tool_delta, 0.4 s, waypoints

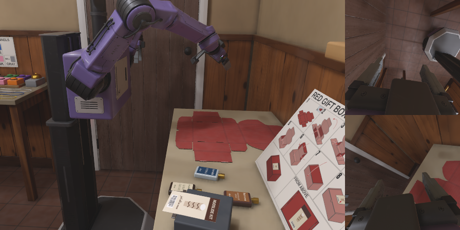R 210 174 1199, 39 50 77, 63 47 -62, 94. L -216 259 1729, 0 100 0, -7 0 -100, 94. Base. Camera 1245, 1 34 94, 100 -2 0

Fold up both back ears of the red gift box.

R402601416473449531500 L500500500500500500500 B500500500
